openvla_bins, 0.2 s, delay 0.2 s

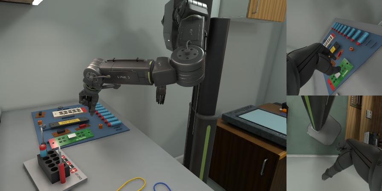R 132 11 1345, -1 57 82, -8 82 -57, 81, tips 13 -10 103, 18 89 104, 3 90 105, -11 90 102, -24 88 86. L -207 64 769, -13 96 24, 44 27 -86, 13, tips 12 -21 104, 13 -58 106, 5 -36 62, -8 -33 55, -18 -33 50. Base. Camera 1285, 3 -95 -31

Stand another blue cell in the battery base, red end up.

128 128 128 128 128 128 255 128 128 128 128 128 128 128 128 128 128 128 128 128 128 128 138 133 151 142 129 104 40 128 128 128 128 128 128 128 128 128 128 128 128 128 128 128 128 128 128
